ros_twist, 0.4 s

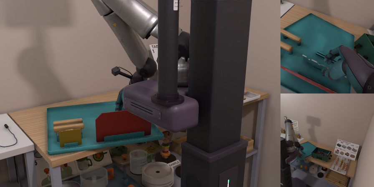R 335 57 90, 2 29 -96, 96 -29 -7, 21, tips 15 29 124, 24 64 125, 6 64 125, -10 40 66, -21 39 59. Base. Camera -649 665 520, 78 -56 -29, -59 -81 -1

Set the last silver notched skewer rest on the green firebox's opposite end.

twist: {linear: {x: 0.009, y: -0.006, z: -0.055}, angular: {x: 0.05, y: 0.04, z: -0.02}}
gripper: {position: 0.020}
thumb: {thumb_x: 0.000, thumb_y: 0.000, thumb_z: 0.000}
index: {index_x: 0.000, index_y: 0.000, index_z: 0.000}
middle: {middle_x: 0.000, middle_y: 0.000, middle_z: 0.000}
ring: {ring_x: 0.000, ring_y: 0.000, ring_z: 0.000}
little: {little_x: 0.000, little_y: 0.000, little_z: 0.000}
cmd_vel: {linear: {x: 0.000, y: 0.000}, angular: {z: 0.000}}
